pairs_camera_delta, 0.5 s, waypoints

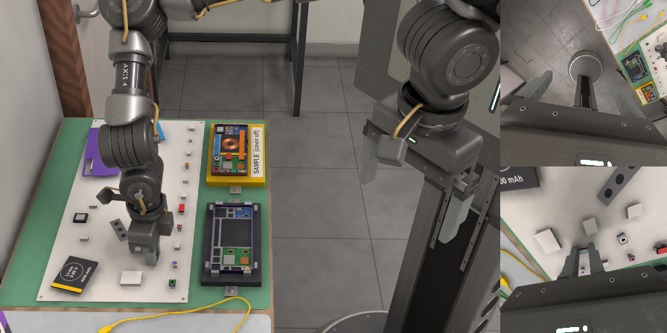R -190 173 1215, -1 74 67, 13 -66 74, 18. L 183 40 725, -1 74 67, -63 -52 57, 110. Base. Camera 957, 1 -74 -67

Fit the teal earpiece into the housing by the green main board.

R: position x=+0 y=-9 z=-8 rotation rx=+0.0 ry=+0.0 rz=+0.0 grip=-4 | L: position x=+0 y=+0 z=+0 | base forward=+0 left=+0 turn_left=+0.0
